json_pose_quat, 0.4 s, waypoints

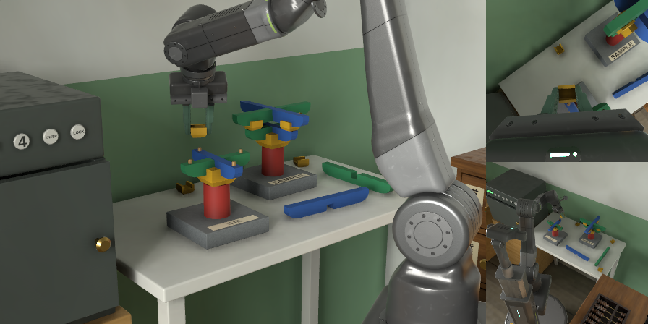R 578 -160 973, 20 -32 -93, -84 -54 0, 32. Base. Camera -103 1054 1310, 41 -87 -28, -90 -43 -1
{"arm": {"position": [0.578, -0.160, 0.973], "rotation": [0.093, 0.861, -0.471, 0.168], "gripper": 0.032}, "base": [0.000, 0.000, 0.000]}

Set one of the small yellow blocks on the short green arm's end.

{"arm": {"position": [0.554, -0.093, 0.983], "rotation": [0.060, 0.933, -0.305, 0.182], "gripper": 0.000}}
